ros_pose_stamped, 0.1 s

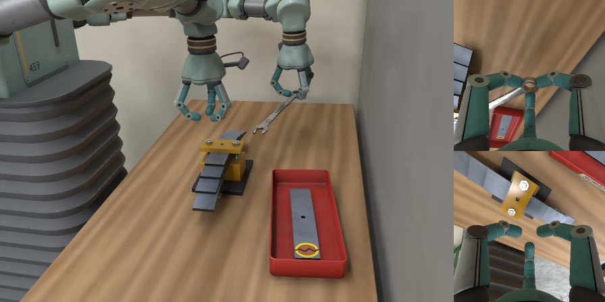R 446 44 1012, 0 0 -100, 0 -100 0, 27, tips 0 -22 132, 19 11 132, -18 11 132. L 623 312 975, 5 8 -100, 55 83 9, 22, tips 0 19 130, 17 -10 130, -16 -8 130. Base. Camera 698 -824 1368, -21 87 -44, 98 21 -4
right_pose: {position: {x: 0.4460, y: 0.0436, z: 1.0115}, orientation: {x: 1.000, y: 0.001, z: 0.000, w: 0.001}}
right_gripper: {position: 0.0269}
right_thumb: {thumb_x: 0.0000, thumb_y: -0.0218, thumb_z: 0.1323}
right_index: {index_x: 0.0189, index_y: 0.0106, index_z: 0.1324}
right_middle: {middle_x: -0.0180, middle_y: 0.0107, middle_z: 0.1321}
left_pose: {position: {x: 0.6227, y: 0.3118, z: 0.9752}, orientation: {x: 0.290, y: 0.956, z: 0.043, w: 0.012}}
left_gripper: {position: 0.0216}
left_thumb: {thumb_x: 0.0000, thumb_y: 0.0194, thumb_z: 0.1304}
left_index: {index_x: 0.0167, index_y: -0.0101, index_z: 0.1300}
left_middle: {middle_x: -0.0157, middle_y: -0.0077, middle_z: 0.1299}
base: {forward: 0.0000, left: 0.0000, turn_left: 0.000}

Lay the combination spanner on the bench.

right_pose: {position: {x: 0.4461, y: 0.0434, z: 1.0115}, orientation: {x: 1.000, y: 0.001, z: 0.000, w: 0.001}}
right_thumb: {thumb_x: 0.0000, thumb_y: -0.0217, thumb_z: 0.1323}
right_index: {index_x: 0.0193, index_y: 0.0102, index_z: 0.1322}
right_middle: {middle_x: -0.0181, middle_y: 0.0108, middle_z: 0.1321}
left_pose: {position: {x: 0.6132, y: 0.3410, z: 0.9505}, orientation: {x: 0.210, y: 0.977, z: 0.043, w: 0.008}}
left_gripper: {position: 0.0064}
left_thumb: {thumb_x: 0.0000, thumb_y: 0.0111, thumb_z: 0.1270}
left_index: {index_x: -0.0006, index_y: 0.0029, index_z: 0.1146}
left_middle: {middle_x: 0.0012, middle_y: -0.0055, middle_z: 0.1180}
base: {forward: 0.0001, left: 0.0001, turn_left: 0.000}
